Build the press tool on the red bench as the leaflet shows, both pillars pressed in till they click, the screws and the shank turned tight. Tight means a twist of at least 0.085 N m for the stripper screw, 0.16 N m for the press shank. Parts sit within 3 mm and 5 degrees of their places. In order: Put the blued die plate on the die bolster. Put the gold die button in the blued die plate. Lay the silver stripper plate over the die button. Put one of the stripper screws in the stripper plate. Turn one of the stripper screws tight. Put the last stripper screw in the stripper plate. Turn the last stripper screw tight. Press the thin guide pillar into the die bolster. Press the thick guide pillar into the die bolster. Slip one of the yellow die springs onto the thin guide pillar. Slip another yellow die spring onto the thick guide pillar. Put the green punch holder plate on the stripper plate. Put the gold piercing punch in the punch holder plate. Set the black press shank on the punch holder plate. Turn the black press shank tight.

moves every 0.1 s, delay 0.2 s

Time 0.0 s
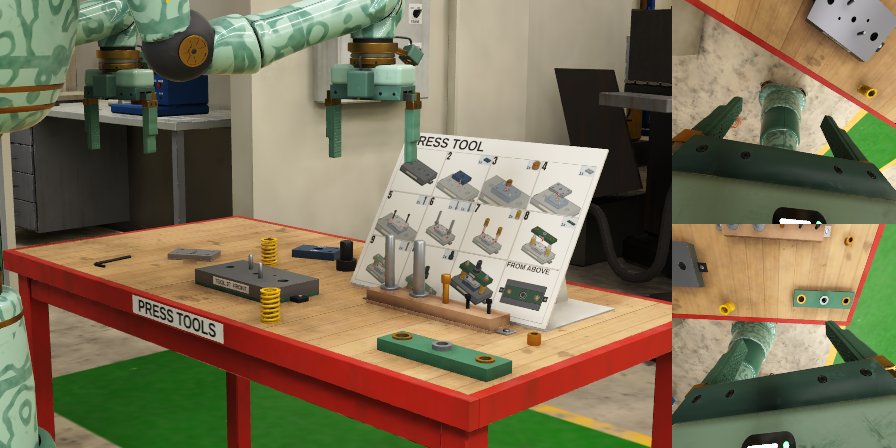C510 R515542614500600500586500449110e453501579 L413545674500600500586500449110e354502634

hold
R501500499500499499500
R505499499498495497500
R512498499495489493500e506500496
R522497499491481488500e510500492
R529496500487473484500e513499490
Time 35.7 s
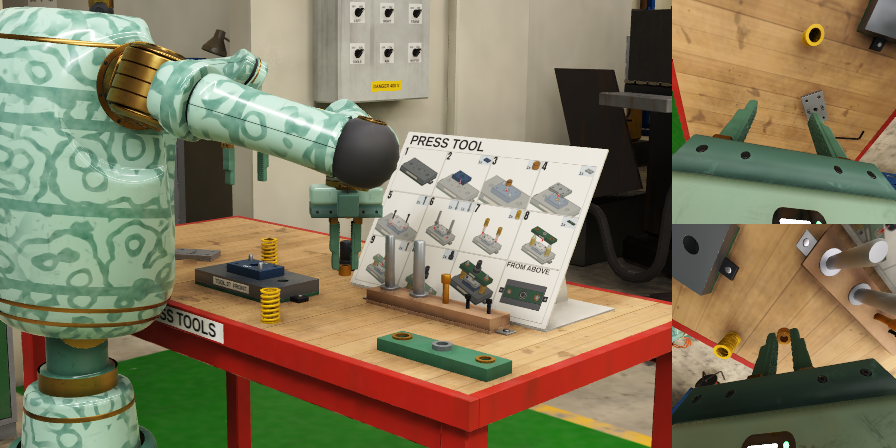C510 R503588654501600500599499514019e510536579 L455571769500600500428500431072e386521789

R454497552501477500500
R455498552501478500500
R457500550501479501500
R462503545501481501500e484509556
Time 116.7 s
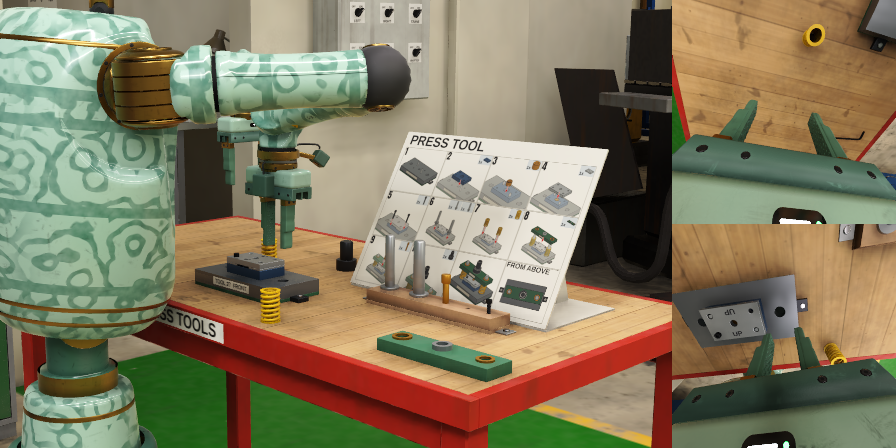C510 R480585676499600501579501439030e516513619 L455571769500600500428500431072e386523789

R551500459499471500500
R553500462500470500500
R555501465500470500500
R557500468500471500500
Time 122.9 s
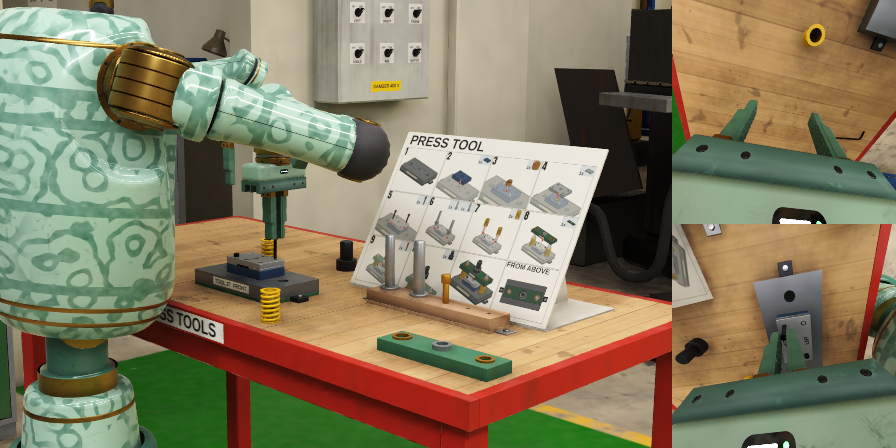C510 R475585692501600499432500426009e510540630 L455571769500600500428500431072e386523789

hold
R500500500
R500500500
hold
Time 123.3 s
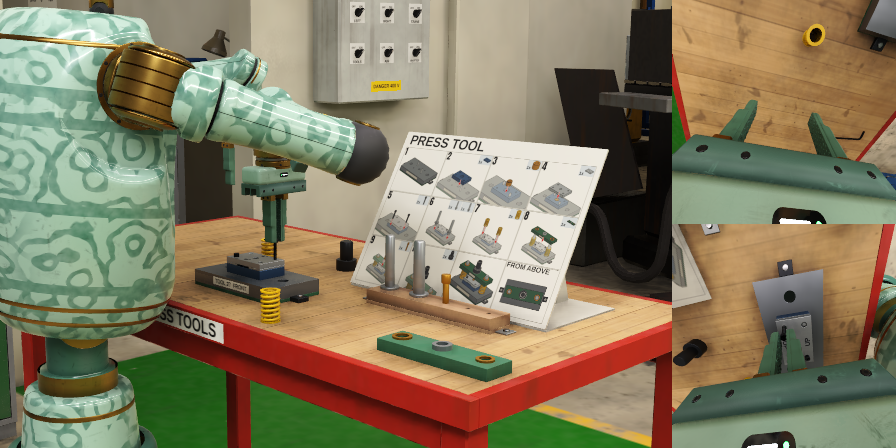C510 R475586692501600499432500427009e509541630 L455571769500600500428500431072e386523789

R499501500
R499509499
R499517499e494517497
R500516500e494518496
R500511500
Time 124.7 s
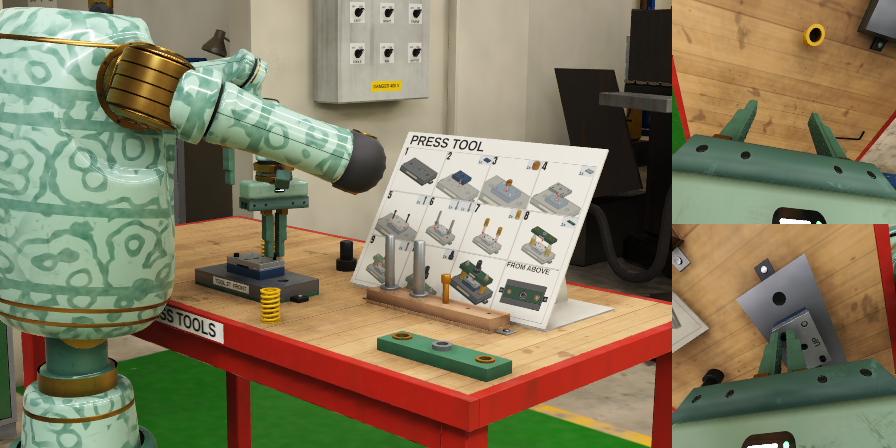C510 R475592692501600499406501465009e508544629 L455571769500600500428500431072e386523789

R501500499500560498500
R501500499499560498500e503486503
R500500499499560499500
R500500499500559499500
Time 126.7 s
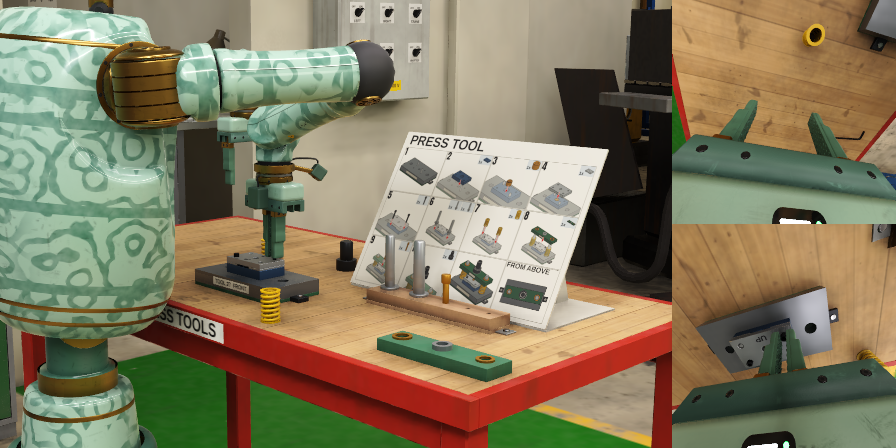C510 R475593692500600500556500417009e511512635 L455571769500600500428500431072e386523789

R500500500499556499500
R500500500500535499500
hold
hold
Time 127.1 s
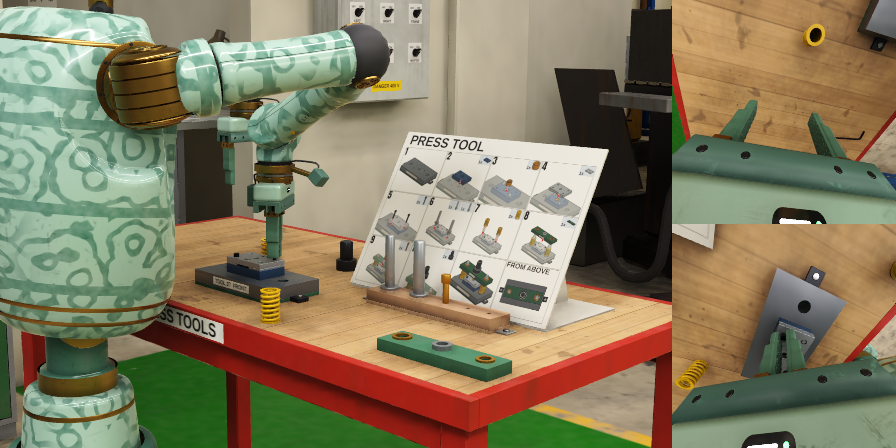C510 R475593692500600500477500403009e510506638 L455571769500600500428500431072e386523789

hold
R500499500500500500512
hold
hold
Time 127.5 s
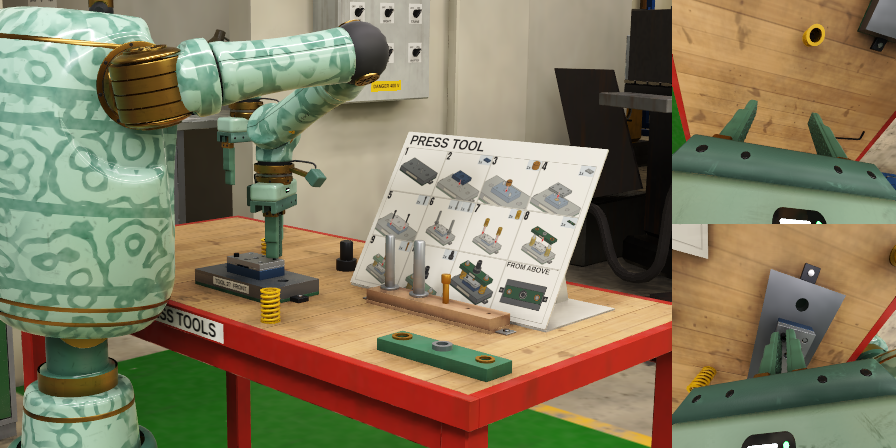C510 R475593692500600500473500404014e509505638 L455571769500600500428500431072e386523789

hold
R499500500500486500500
R500500500500463500500
R500500499501447501500
R500500499501441501500
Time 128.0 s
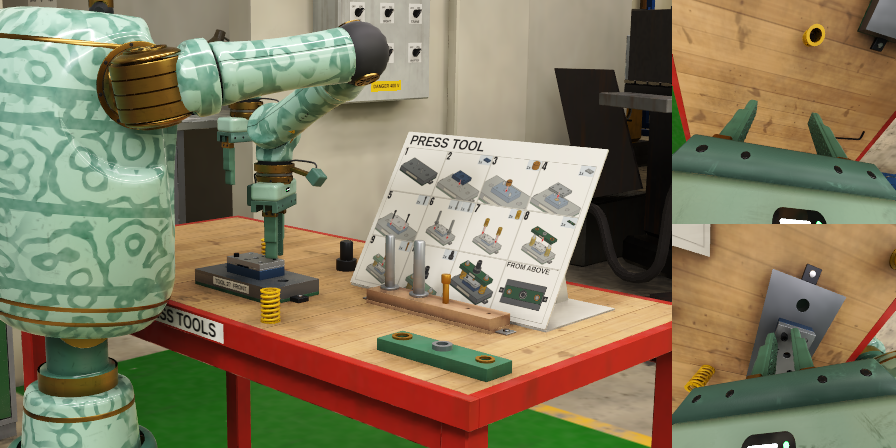C510 R475593693500600500481500402021e510506638 L455571769500600500428500431072e386523789

R500500500500440501500
R500500500500441501500e503518495
R500500500501441501500
R500500499501441501500
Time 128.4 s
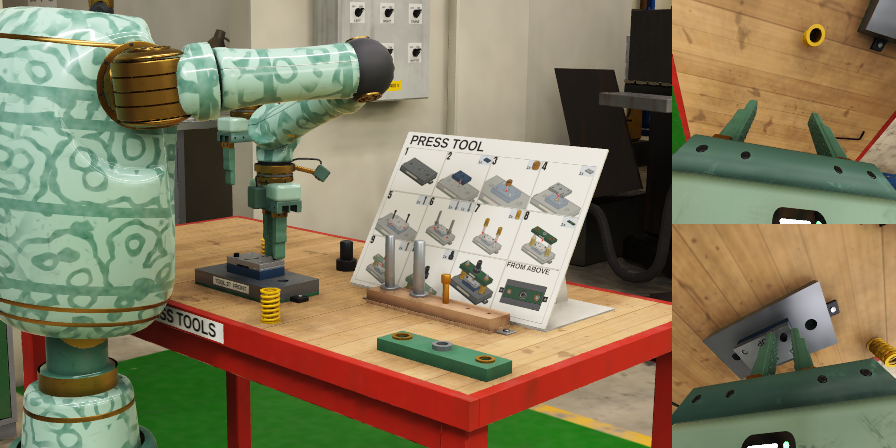C510 R475593692500600500561500420021e511512636 L455571769500600500428500431072e386523789

R500499499501440500500
R500500500501440500500
R500500500501441500500
R500500500500441501500e500517496
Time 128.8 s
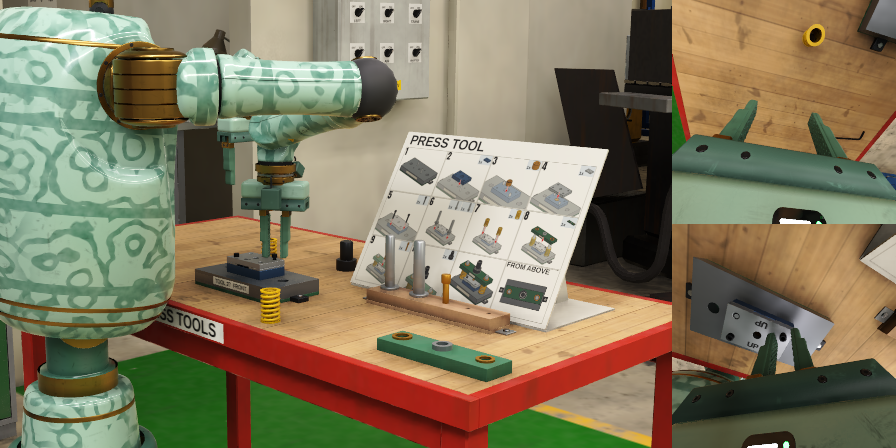C510 R475593692500600500600500497021e512519633 L455571769500600500428500431072e386523789

R499500500500441501500
R499500500501441500500
R500500500501440500500
R500499499501440501500
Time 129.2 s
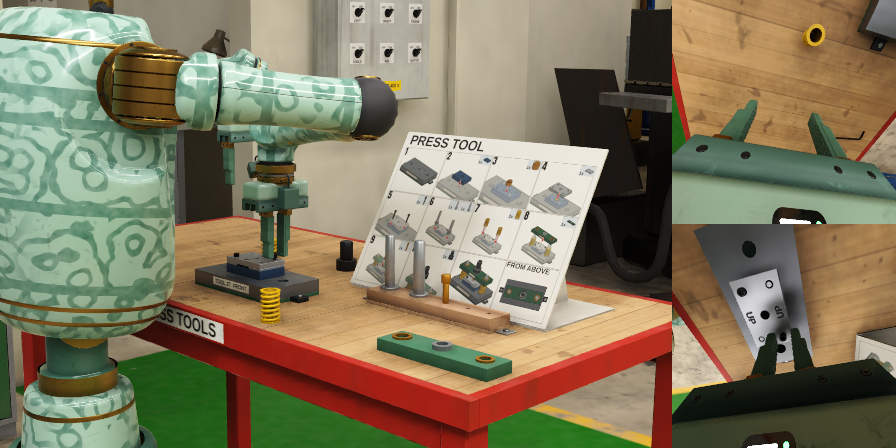C510 R475593693499600500565501576021e512526631 L455571769500600500428500431072e386523789

R500500499501441501500
R500500500501441500500e497517497
R500500500501441500500
R499500500501440501500
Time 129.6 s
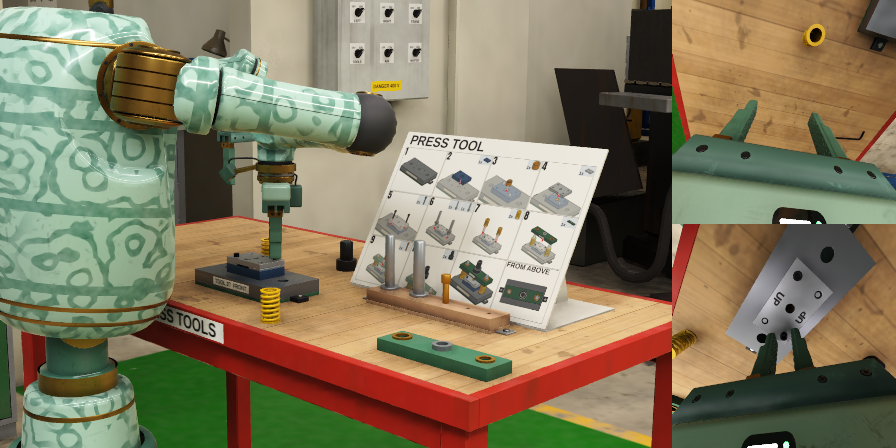C510 R475593692499600500481500598021e512531630 L455571769500600500428500431072e386523789

R499500500501440501500
R500500499501441500500
R500499499501441500500e496516498
R500499500501441501500
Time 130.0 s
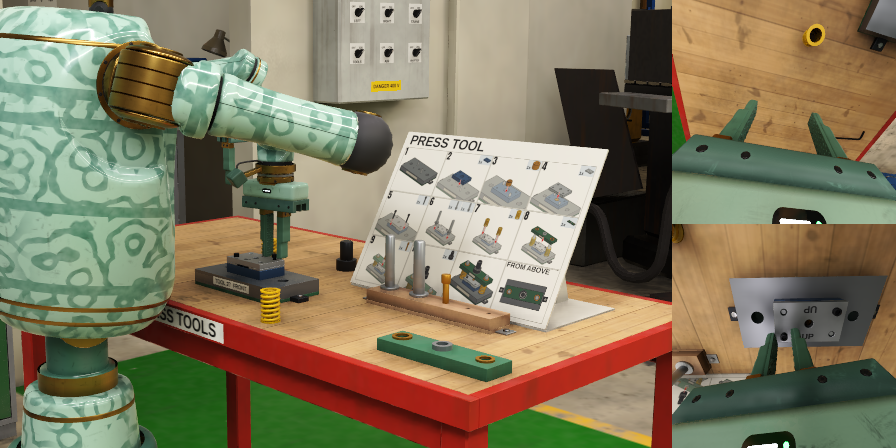C510 R475593692499600500411500546021e510538629 L455571769500600500428500431072e386523789

R499500500500441501500
R499500500501441500500
R500500500501454500500
R500500499500478500500
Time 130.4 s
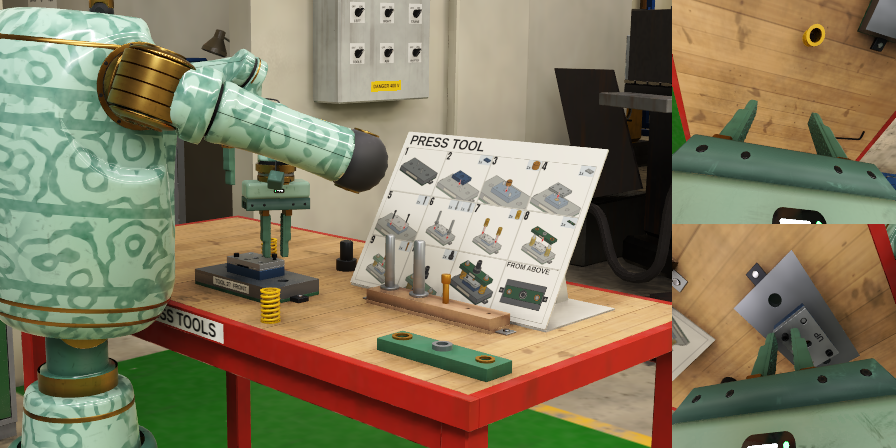C510 R475593692500600500408500461021e509544628 L455571769500600500428500431072e386523789

hold
hold
R500499500500500500500
hold
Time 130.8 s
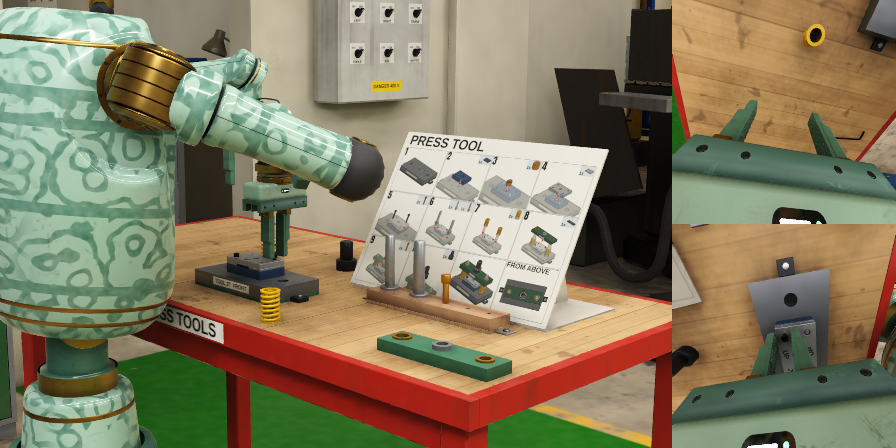C510 R475593692500600500432500426021e508547628 L455571769500600500428500431072e386523789

hold
R499500500500500500480
hold
hold
hold
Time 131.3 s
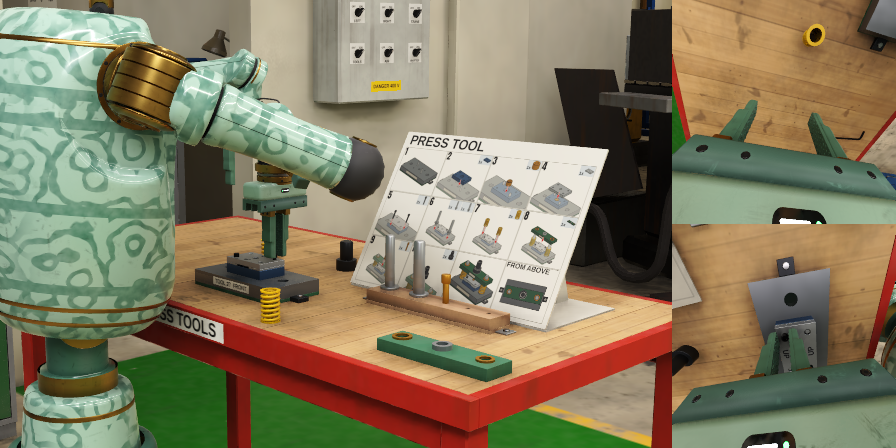C510 R475593692500600500433500426009e508547628 L455571769500600500428500431072e386523789

R501500500500514500500e500500499
R501500500500537499500
R501500500500554499500
R501500500499559499500e505486501
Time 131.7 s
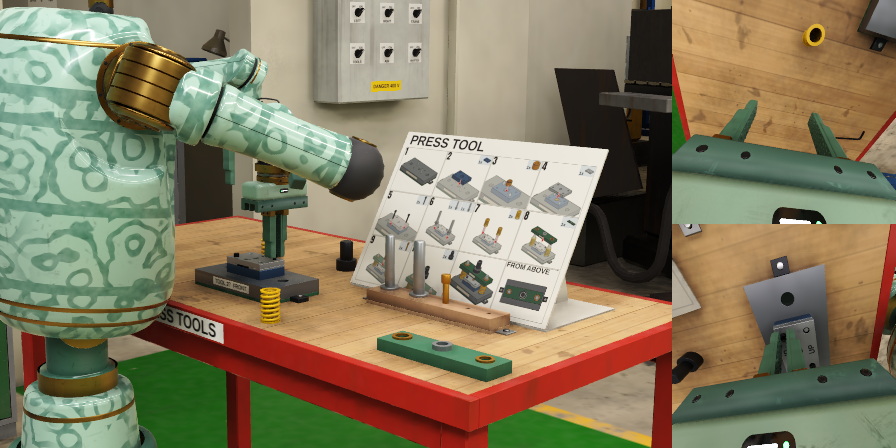C510 R475593692500600500422499438009e508547628 L455571769500600500428500431072e386523789

R501500500499560499500
R501500500499560499500
R501500500499561499500
R501500500499560499500e504486502
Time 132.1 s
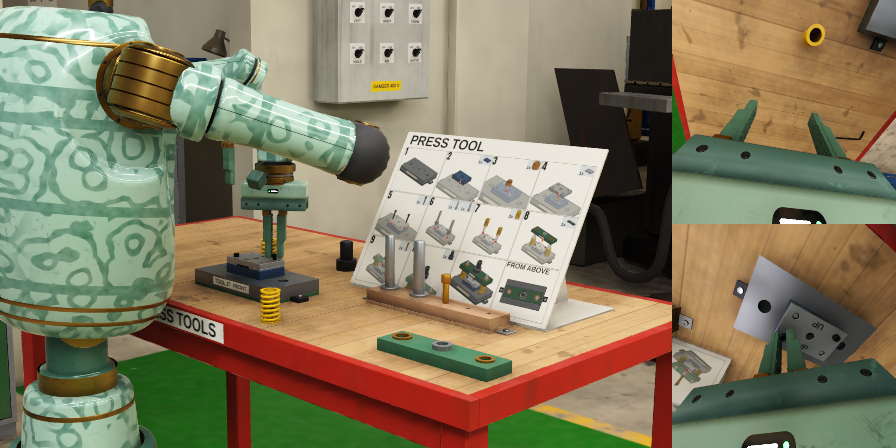C510 R475593692499600500402499520009e510541628 L455571769500600500428500431072e386523789

R501500500499560498500
R501500500499560498500
R501500500499560499500e502486503
R501500500499560499500
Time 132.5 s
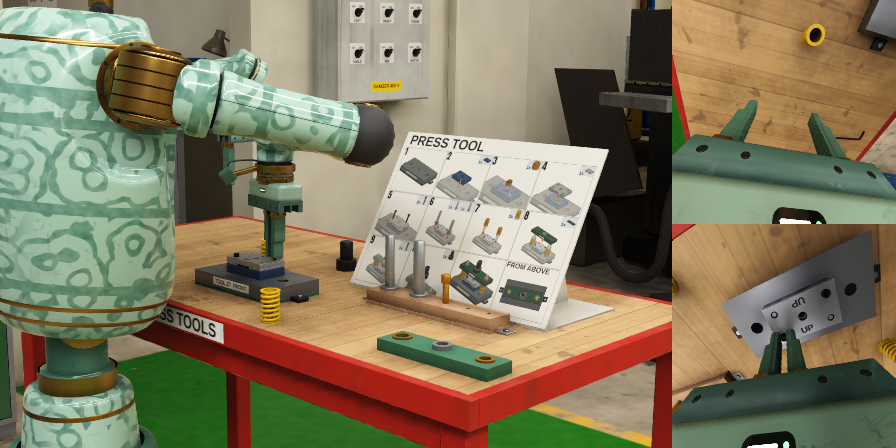C510 R475593692500600500454500589009e511535629 L455571769500600500428500431072e386523789

R501500500499560499500
R501500500499560499500
R501500500499560499500e501487503
R501500499499560499500
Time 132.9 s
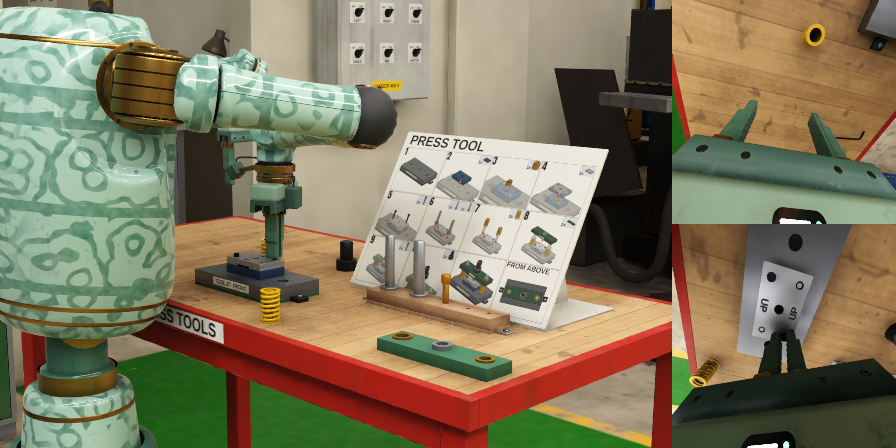C510 R475593692499600500541500591009e512528631 L455571769500600500428500431072e386523789

R501500499499560499500
R501500499499560499500
R501500500499560499500
R501500500499560499500e499487504
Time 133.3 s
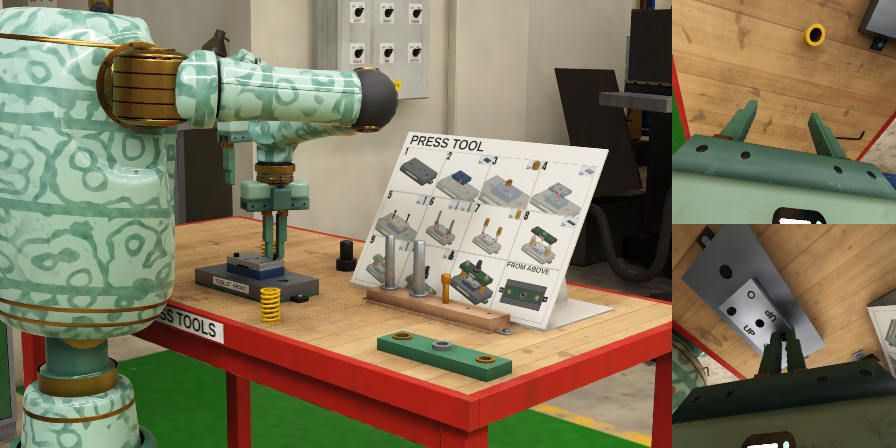C510 R475593692500600501597500526009e513522632 L455571769500600500428500431072e386523789

R501500500499560499500
R501500499499560499500
R501500499499560499500
R501500500499560499500
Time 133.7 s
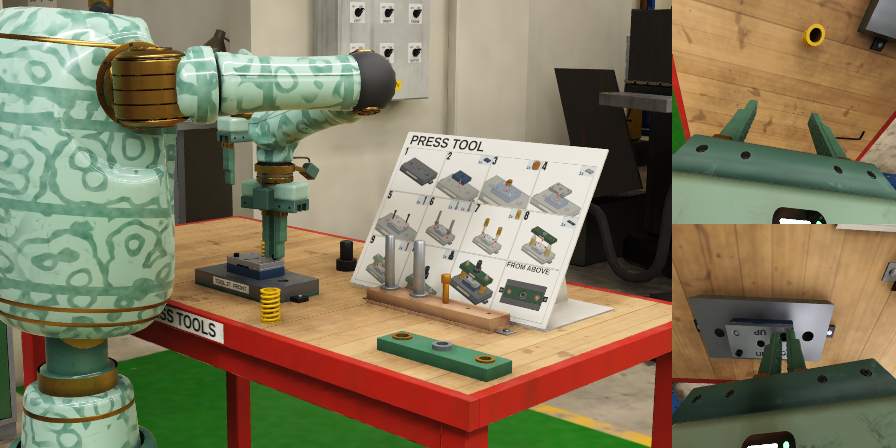C510 R475593692500600500580500440009e512516634 L455571769500600500428500431072e386523789

R501500500499560499500
R501500500499560499500e496486506
R501500500499547499500
R501500500500523499500
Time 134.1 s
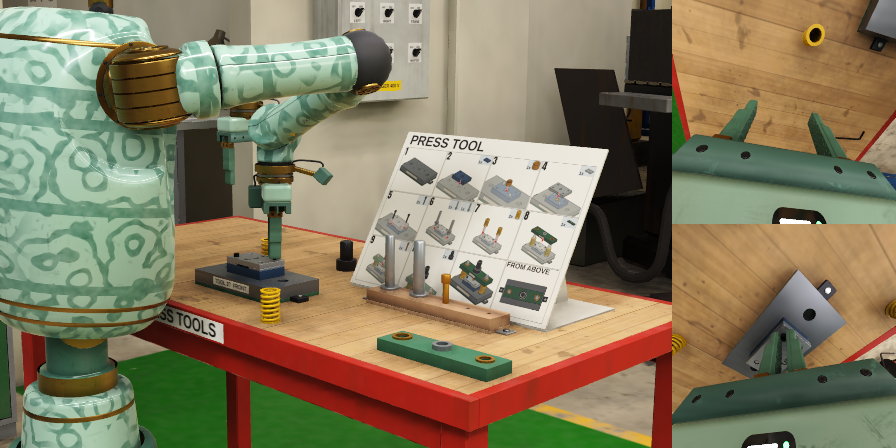C510 R475593692500600500504500400009e511508637 L455571769500600500428500431072e386523789

hold
hold
R501500500500500500511
hold
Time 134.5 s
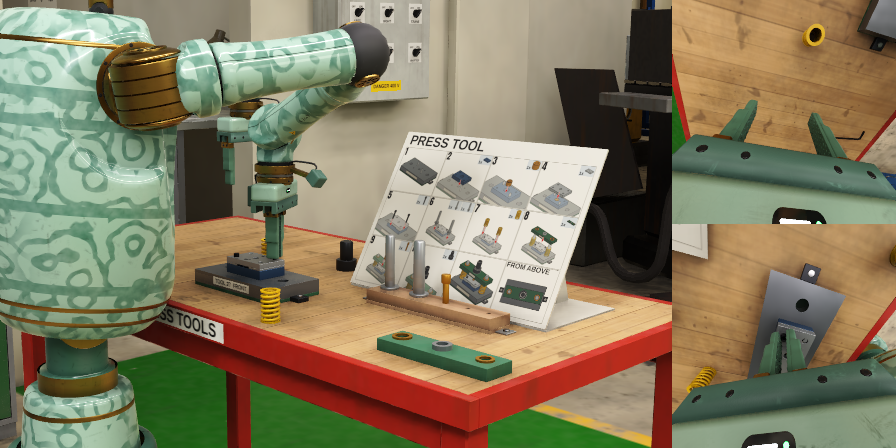C510 R475593692500600500473500404009e510506638 L455571769500600500428500431072e386523789

R500500499500496500500
R499499499500475500500
R499499500501453500500
R500500500501443500500
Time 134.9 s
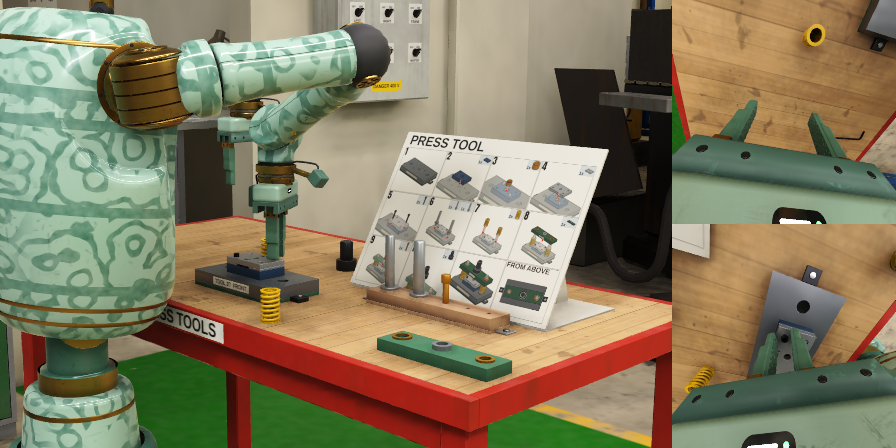C510 R475593692500600500480500402020e510506638 L455571769500600500428500431072e386523789

R500500499500441501500
R500499500500441501500
R499499500501440501500
R499500500501440501500e502519495
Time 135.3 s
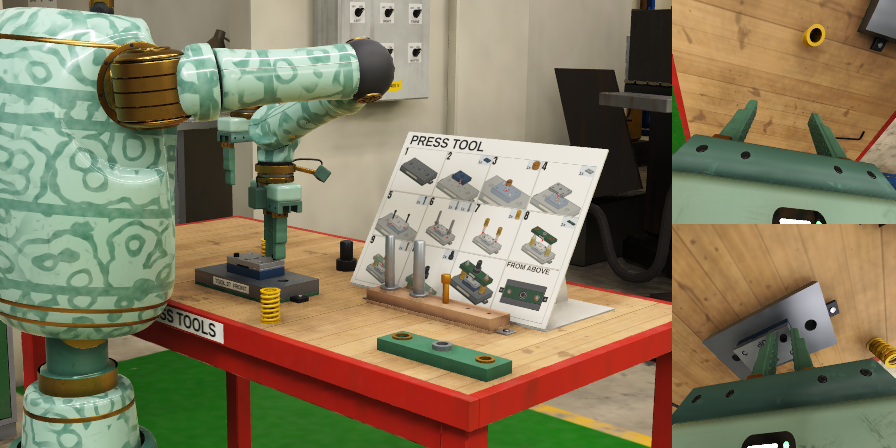C510 R475593692500600500560500420020e511511636 L455571769500600500428500431072e386523789

R500500499501441500500
R500500499501441500500
R500500500501440500500
R500500500500440501500
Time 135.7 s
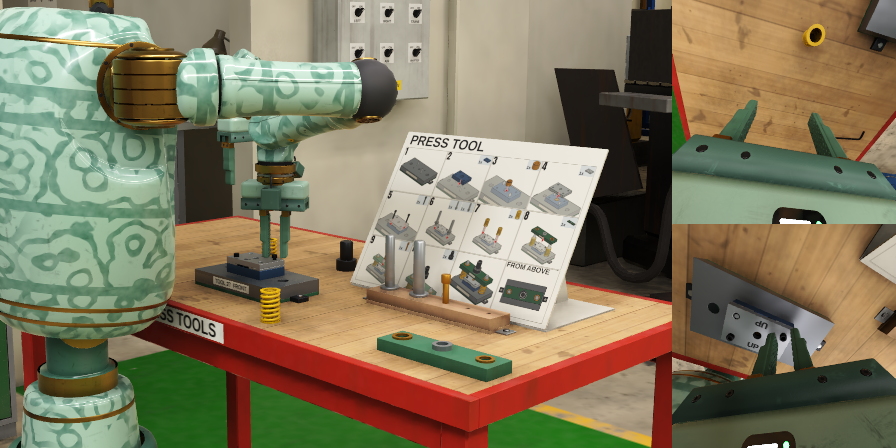C510 R475593692500600500600500497020e512519633 L455571769500600500428500431072e386523789

R500500500500441501500
R499500500501441501500e499517496
R499500500501441500500
R500500499501441500500
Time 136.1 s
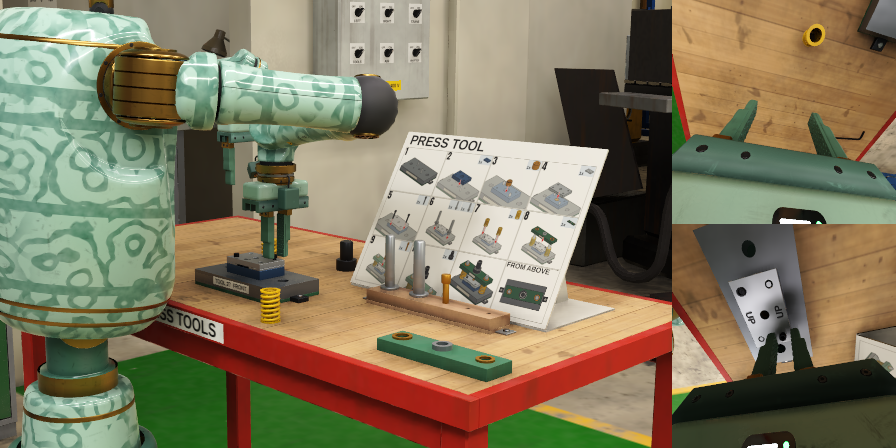C510 R475593693500600500565500576020e513524632 L455571769500600500428500431072e386523789

R500500499501440501500
R500500500501441501500
R499500500501441501500e497516498
R499500500501441500500
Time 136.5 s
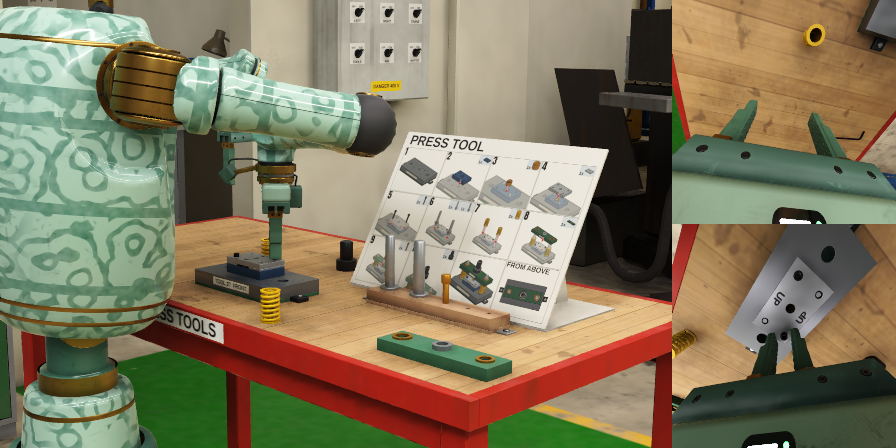C510 R475593692499600500481500598020e512531630 L455571769500600500428500431072e386523789

R500499500501441500500
R500499499501441501500
R500500499501440501500e495517497
R500500500501441501500
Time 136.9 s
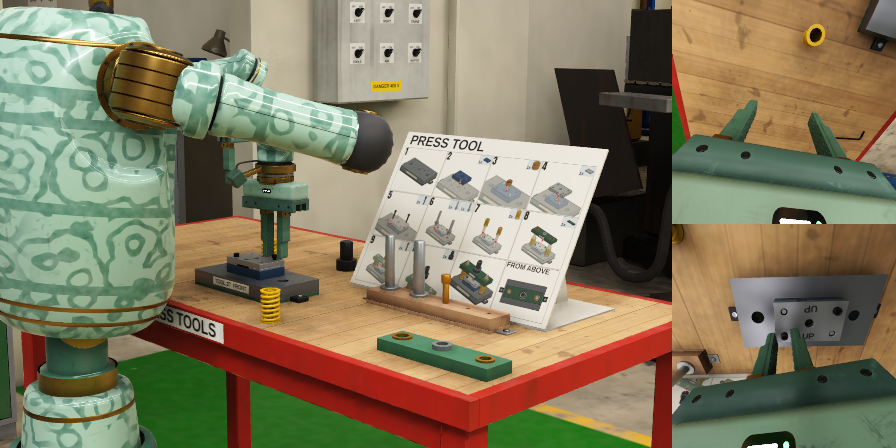C510 R475593692500600500412500547020e511537629 L455571769500600500428500431072e386523789

R499500500501441500500
R499500500501441500500
R500500500501444501500e494516499
R500500499500465501500
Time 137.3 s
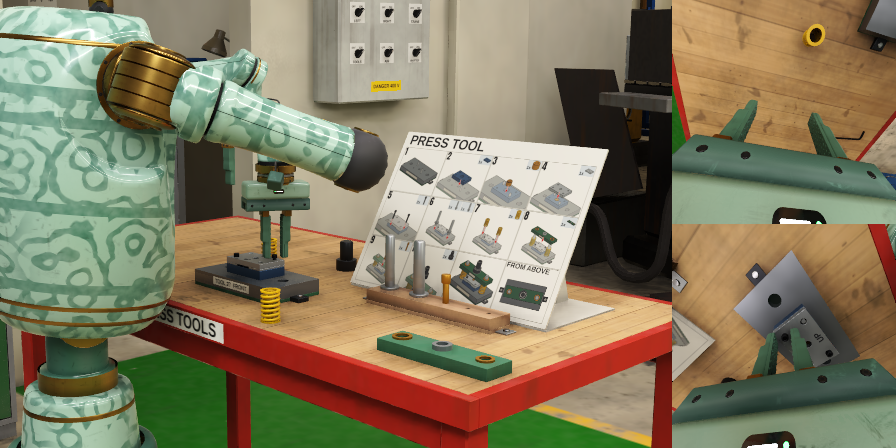C510 R475593692500600500408500461020e509544628 L455571769500600500428500431072e386523789

R500500499500488500500
R500499500
hold
R499499500500500500480
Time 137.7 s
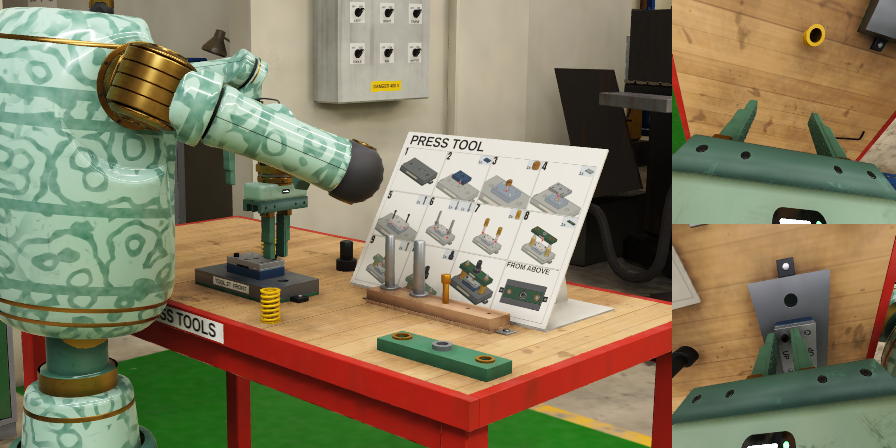C510 R476593692500600500432500426020e507548628 L455571769500600500428500431072e386523789

hold
hold
hold
R500500500500504500500
R500500500500525499500
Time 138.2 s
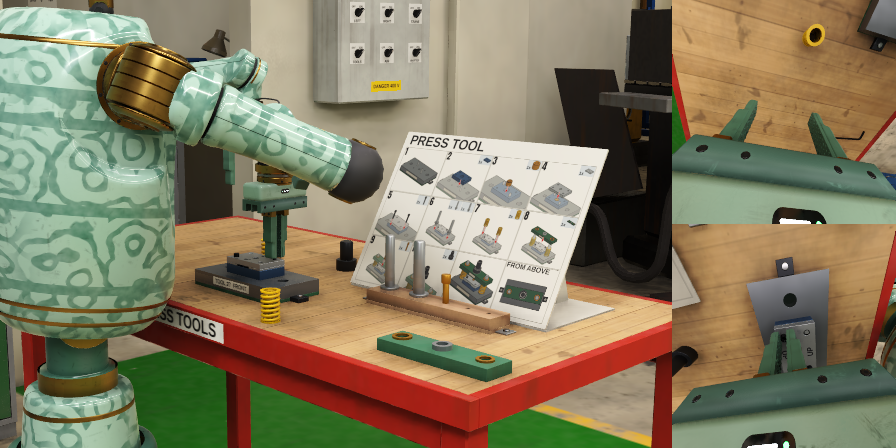C510 R475593692500600500432499426009e507548628 L455571769500600500428500431072e386523789

R500500500500547499500
R500500500499558499500e505487501
R501500500499559499500
R501500500499559499500
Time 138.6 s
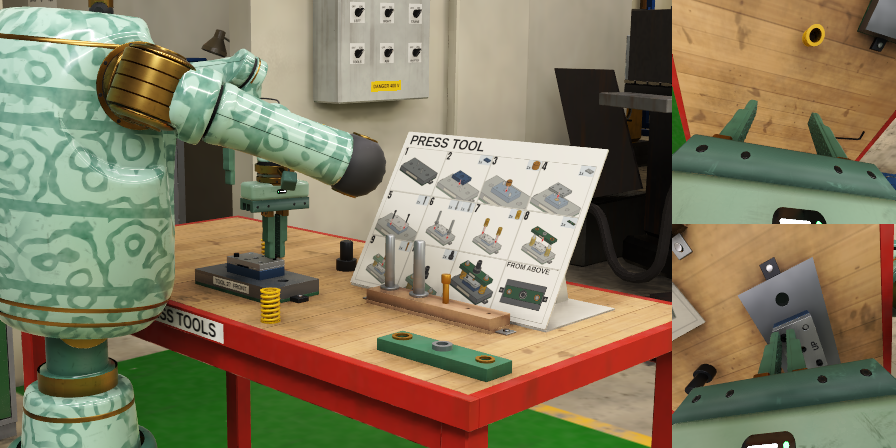C510 R475593692500600500411500455009e509545628 L455571769500600500428500431072e386523789

R501500500499559499500
R501500500499559499500e503487502
R501500500499560498500
R501500500499560498500
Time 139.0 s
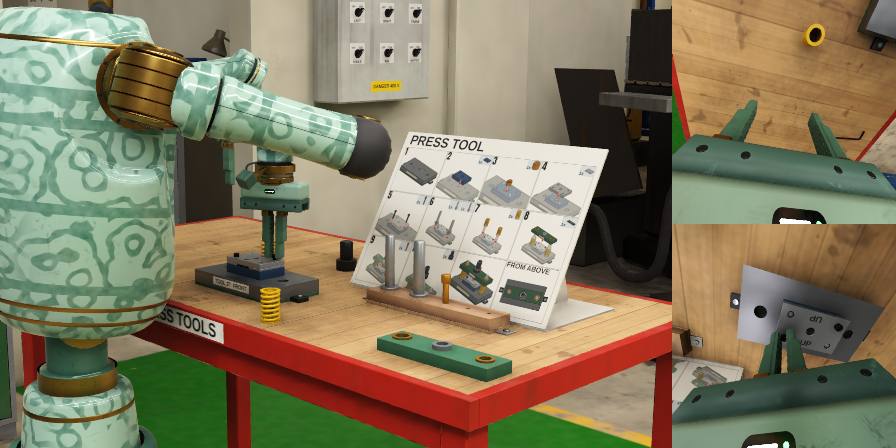C510 R475593692499600500409499541009e511538629 L455571769500600500428500431072e386523789

R501500500499560499500
R501500500499560499500e502488503
R501500500499559499500
R501500500499559499500
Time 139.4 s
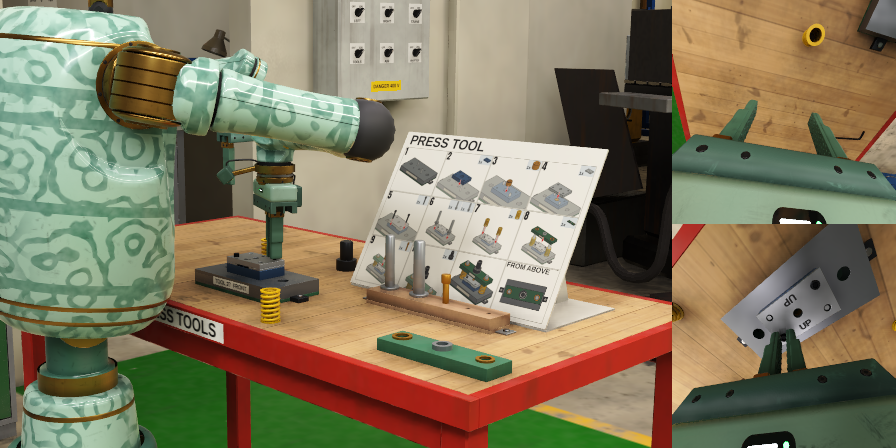C510 R475593692499600500476500597009e512532630 L455571769500600500428500431072e386523789

R501500500499559498500
R501500500499559498500
R501500499499559499500e500487503
R501500499499560499500
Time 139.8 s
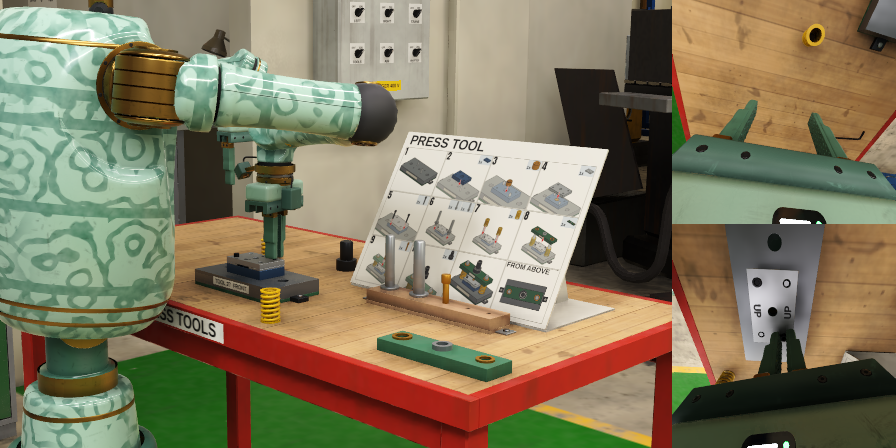C510 R475593692500600500560500580009e512526631 L455571769500600500428500431072e386523789

R501500499499560499500
R501500500499559499500
R501500500499559499500
R501500500499560499500e499487504
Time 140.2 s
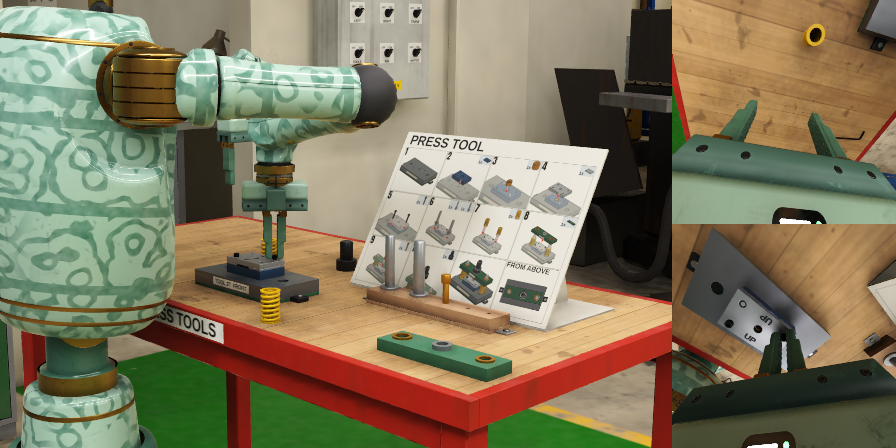C510 R475593693500600500600500503009e512520633 L455571769500600500428500431072e386523789

R501500499499559499500
R500500500499559499500
R500500500499559499500
R500500500500560499500
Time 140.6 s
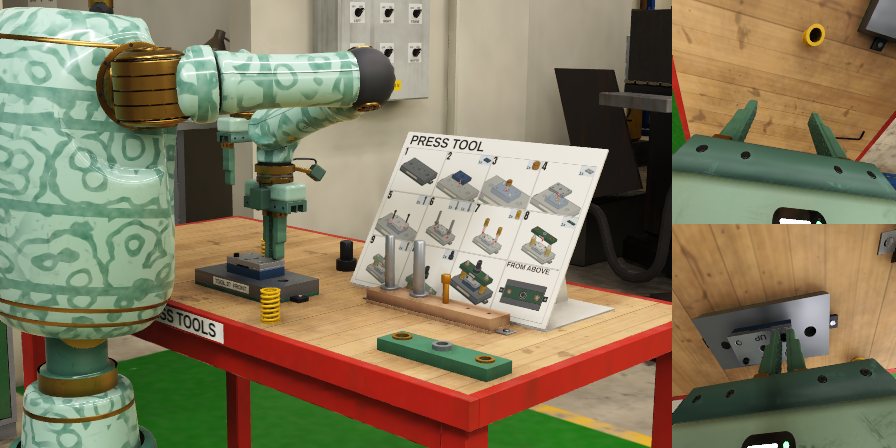C510 R475593693500600500565500424009e512514635 L455571769500600500428500431072e386523789

R500500500500556499500e496486505
R500499500499534499500
R500499500500512499500
hold
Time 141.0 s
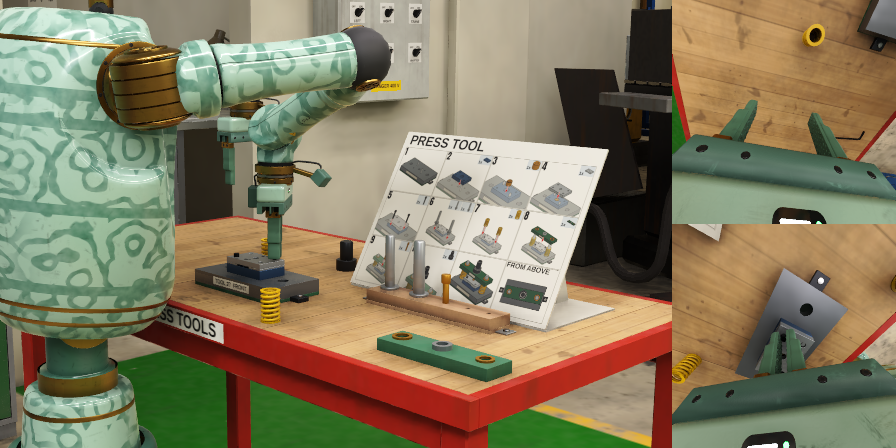C510 R475593692500600500483500401009e510506637 L455571769500600500428500431072e386523789

R500499500500500500500
hold
hold
R500499500500500500512
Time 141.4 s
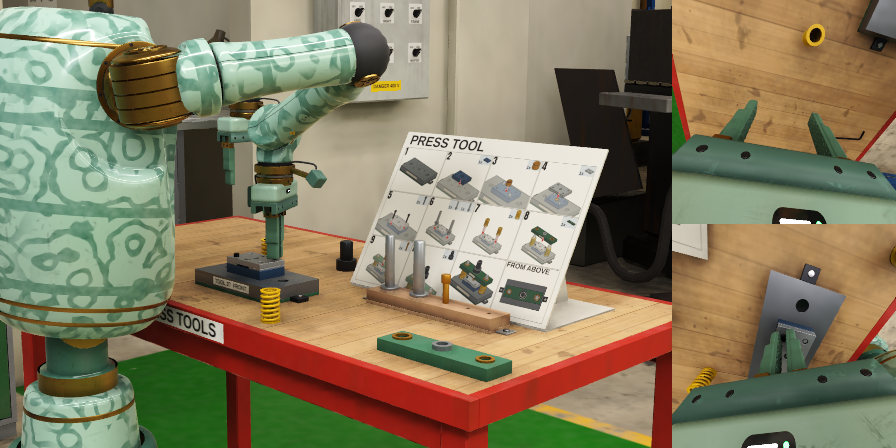C510 R475593692500600500473500404009e510506638 L455571769500600500428500431072e386523789

hold
hold
R500500500
R500500500500496500500
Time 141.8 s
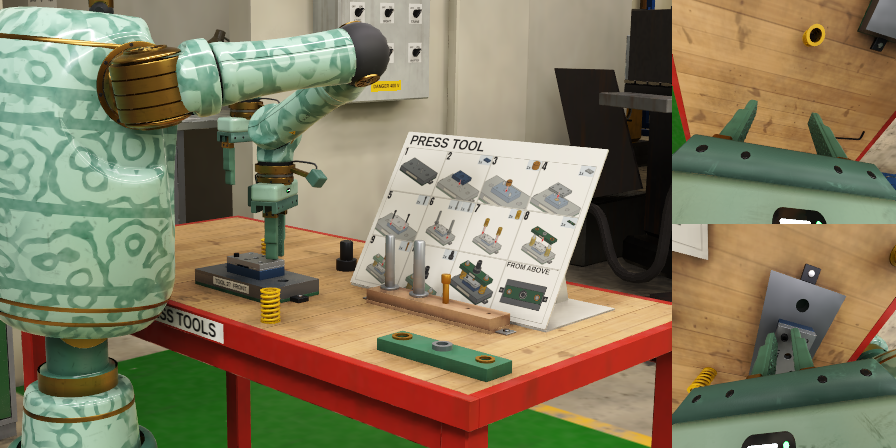C510 R475593693500600500473500404021e510505638 L455571769500600500428500431072e386523789

R499500499500475500500
R499500499501453501500
R500500500501442501500
R500500499501440501500
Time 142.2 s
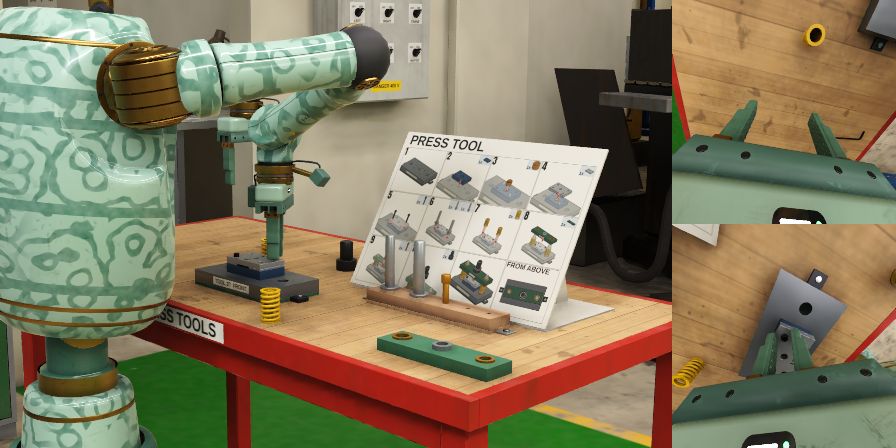C510 R475593692500600500498500400021e510507638 L455571769500600500428500431072e386523789

R500500499501441500500e504518493
R500500500501441500500
R500500500500441500500
R499499500500440501500
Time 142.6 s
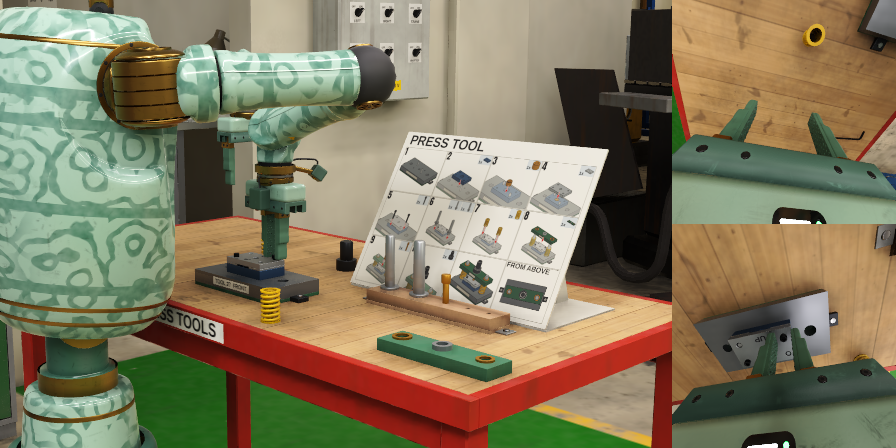C510 R475593692500600501576500435021e512514635 L455571769500600500428500431072e386523789

R499500500500440501500
R500500500501441501500
R500500499501441501500
R500500499501441500500e500517495
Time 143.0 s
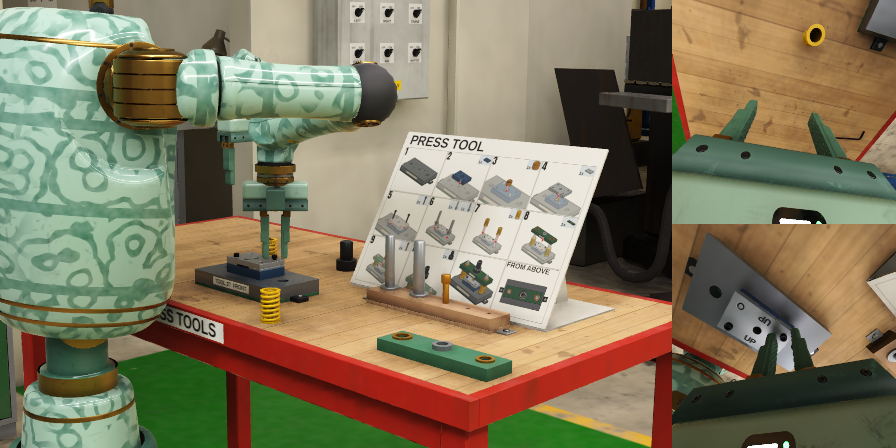C510 R475593693500600500598500520021e512520633 L455571769500600500428500431072e386523789

R500500500501441500500
R499500500501441501500
R499499500501441501500
R499500499501441500500
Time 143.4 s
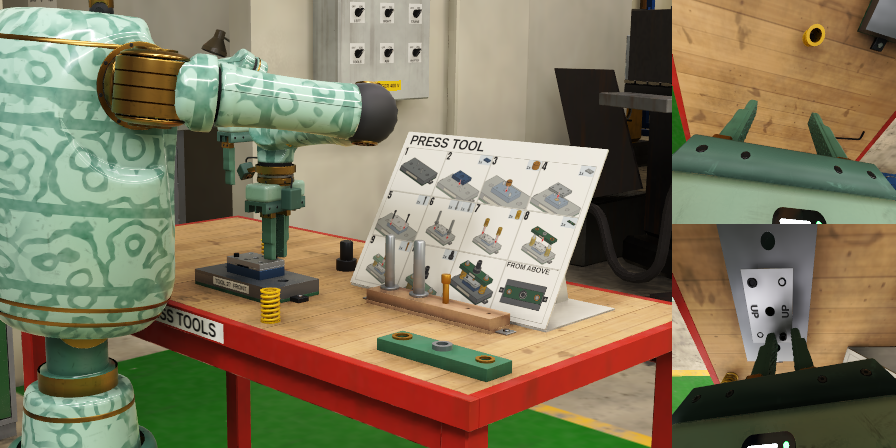C510 R475593692500600500546500589021e512527631 L455571769500600500428500431072e386523789

R500500499501441500500
R500500500501441501500e497517497
R500500500501441501500
R500500500501441500500
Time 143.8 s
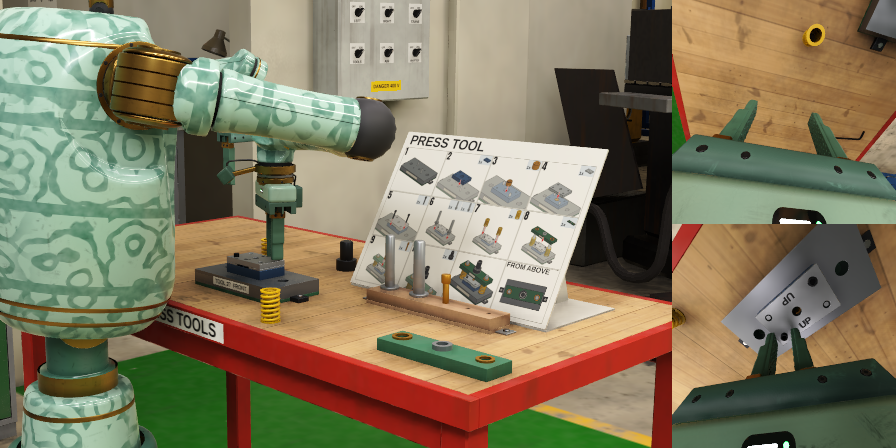C510 R475593692500600500460500592021e512532630 L455571769500600500428500431072e386523789

R500499500501440500500
R499499500501441501500e495516498
R499500499501441501500
R500500499501441500500
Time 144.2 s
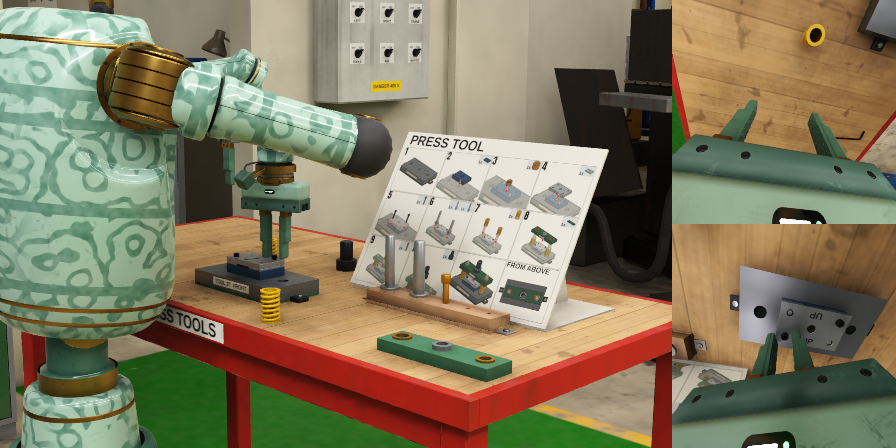C510 R475593692500600500403500526021e510539629 L455571769500600500428500431072e386523789

R500500500501440500500
R500500500501444501500
R500500499500466500500e496511499
R500500499500488500500
